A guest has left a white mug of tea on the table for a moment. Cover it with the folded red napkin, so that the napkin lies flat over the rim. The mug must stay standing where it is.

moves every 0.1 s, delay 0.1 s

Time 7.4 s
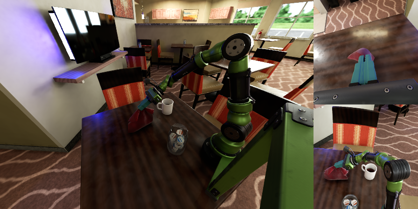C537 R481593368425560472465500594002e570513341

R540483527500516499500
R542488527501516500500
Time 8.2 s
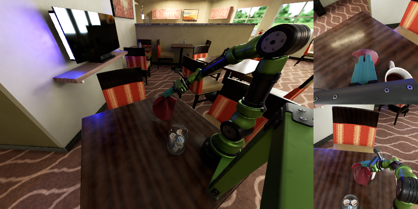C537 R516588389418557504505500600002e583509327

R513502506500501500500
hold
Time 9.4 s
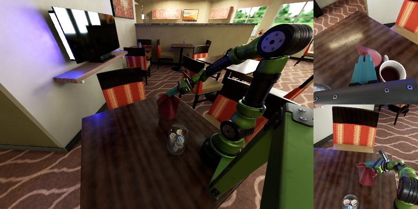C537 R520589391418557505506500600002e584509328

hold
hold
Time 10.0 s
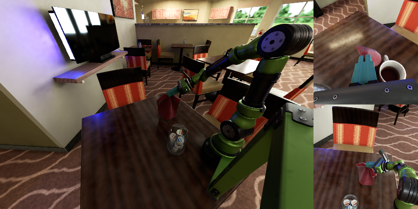C537 R520589391418557505506500600002e584509328

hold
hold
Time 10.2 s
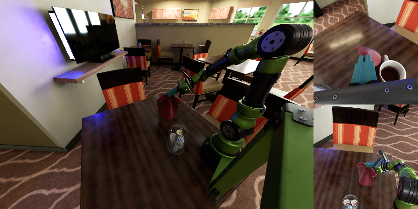C537 R520589391418557505506500600002e584509328

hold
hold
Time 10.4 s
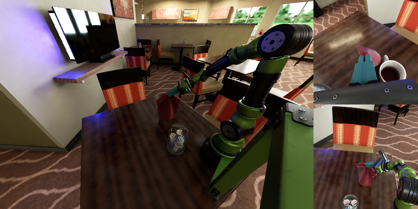C537 R520589391418557505506500600002e584509328

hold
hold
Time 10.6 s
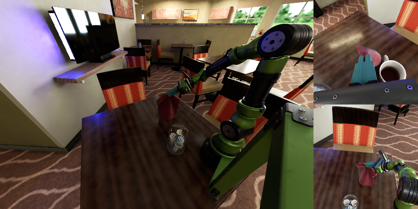C537 R520589391418557505506500600002e584509328

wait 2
R500502510
R501504520
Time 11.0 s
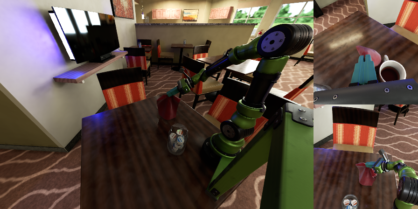C537 R520589392418557505506500600002e583509329

R502507526
R502511529500501500500
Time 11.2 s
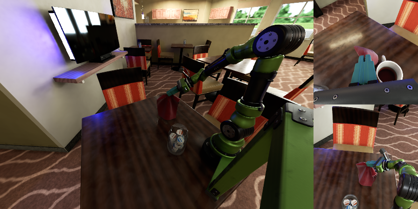C537 R520590398418558505506500600002e581510335

R501515530
R501516528
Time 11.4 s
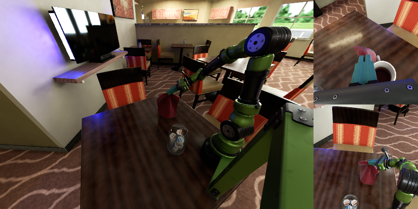C537 R520594404418558505506500600002e579512342

R502518527
R502520527
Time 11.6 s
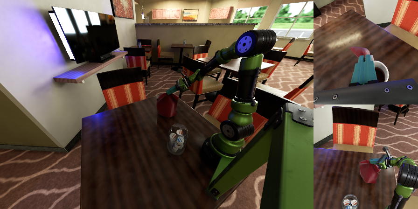C537 R521597410418558505506500600002e578514349

R502521525e498514531
R501521523
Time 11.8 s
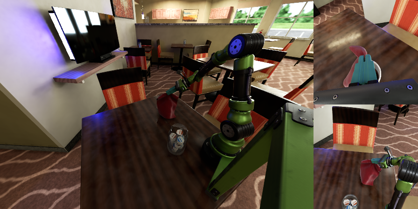C537 R521601414418558505506500600002e577517355

R501520521
R501518518
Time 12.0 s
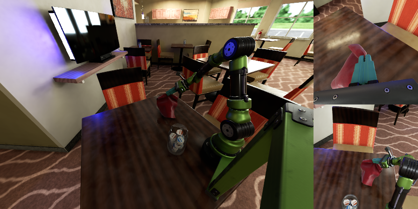C537 R521606419418558505506500600002e576520361

R501514513
R501510509
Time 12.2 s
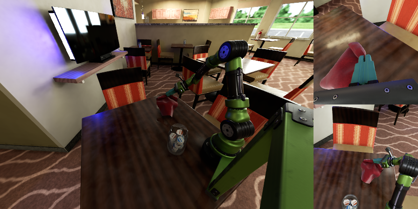C537 R521609423418557505506500600002e576523365

R501505505
hold
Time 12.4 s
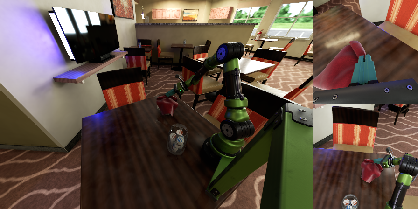C537 R521611425418557505506500600002e576524366

hold
hold
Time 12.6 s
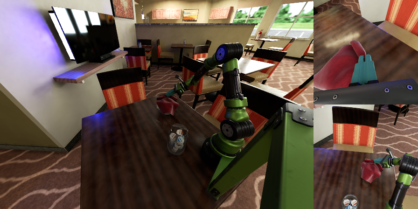C537 R521611425418558506507500600002e576524366

hold
hold
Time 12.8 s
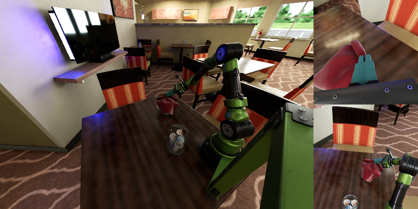C537 R521611425418558506507500600002e576524366

hold
hold
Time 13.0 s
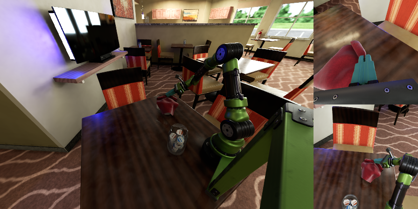C537 R521611425418558506507500600002e576524366

hold
R499501503
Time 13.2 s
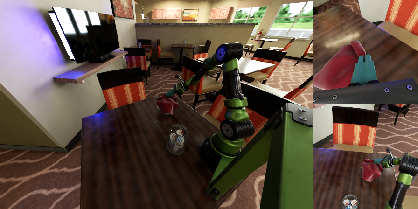C537 R521611425418558506507500600002e576524366

R499502507
R499502508
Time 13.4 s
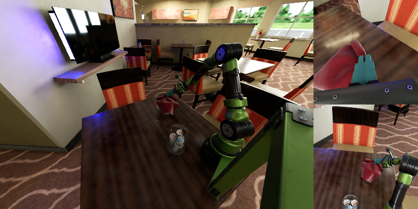C537 R521611426418558505506500600002e575525367

R499501507
R499500504
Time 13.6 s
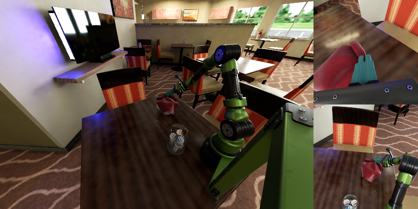C537 R521612428418558505506500600002e575525368

hold
hold
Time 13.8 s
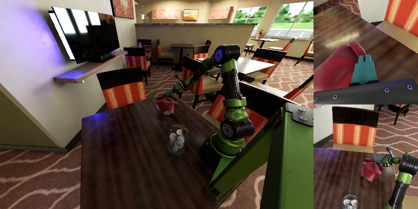C537 R521612428418558505507500600002e575525368

hold
hold
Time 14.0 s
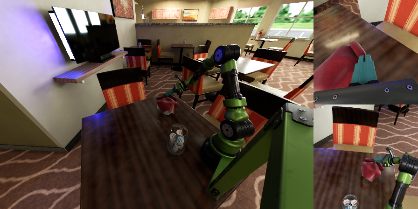C537 R521612428418558506507500600002e575525368

hold
R500500500500500500530
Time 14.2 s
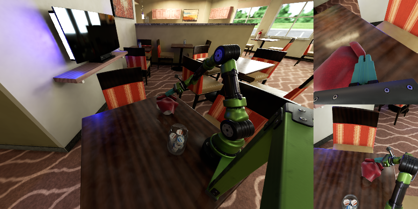C537 R521612428418558505507500600002e575525368

hold
hold
hold
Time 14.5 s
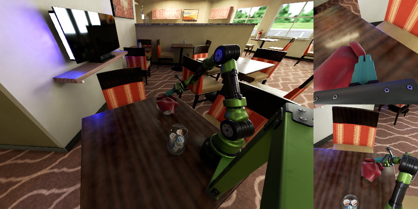C537 R521612428418558505507500600018e575525368

hold
hold
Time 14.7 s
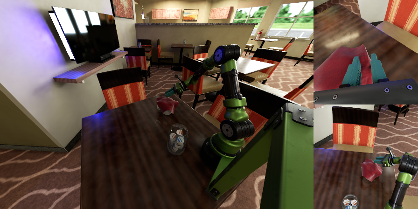C537 R521612428418558506507500600032e575525368

hold
hold
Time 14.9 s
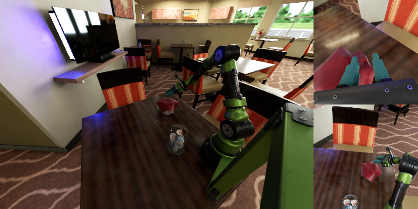C537 R521612428418558506507500600032e575525368

hold
hold
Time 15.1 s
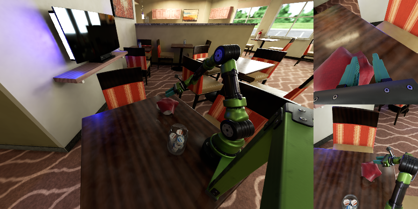C537 R521612428418558506507500600032e575525368

R501496501
R503489503
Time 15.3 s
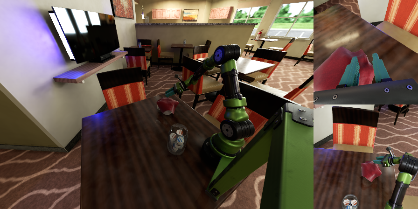C537 R521611428418558505507500600032e575525368

R507480507
R510473510
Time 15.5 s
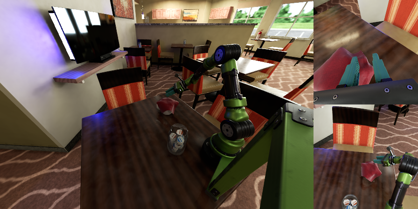C537 R522607429418558506507500600032e576524367

R513470513
R515470515
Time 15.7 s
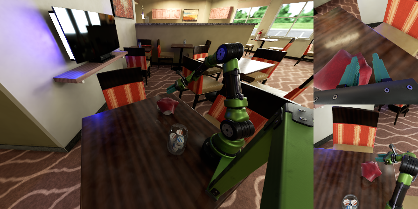C537 R524602431418558505507500600032e577523365

R515474515
R512481512
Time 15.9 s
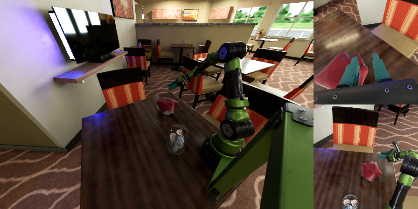C537 R528595435419558505507500600032e578523365

R507489508
R502495503
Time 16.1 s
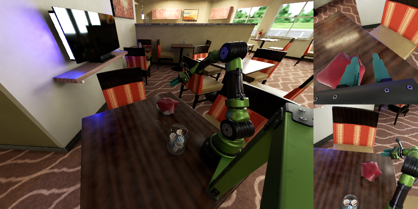C537 R530592437419558506507500600032e579523365

hold
R500500500
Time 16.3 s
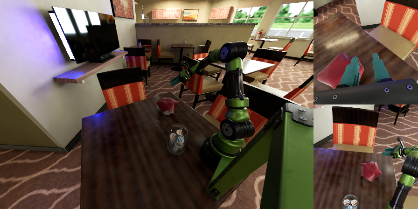C537 R530592437418558505507500600032e579523365

hold
hold
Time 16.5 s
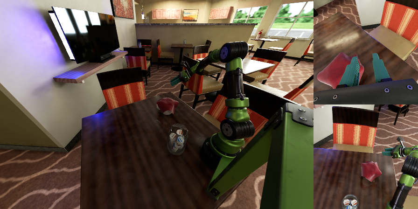C537 R530592437418558505507500600032e579523365

hold
hold
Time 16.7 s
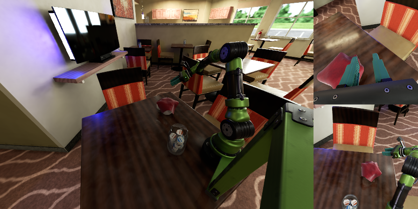C537 R530592437418558506507500600032e579523365

hold
hold
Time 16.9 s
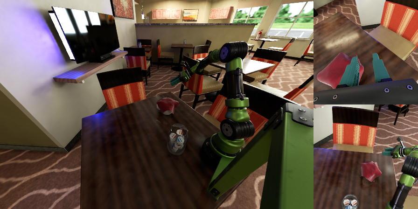C537 R530592437418558506507500600032e579523365

hold
hold
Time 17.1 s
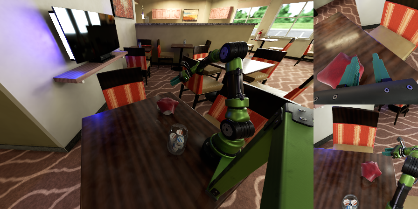C537 R530592437418558506507500600032e579523365

done
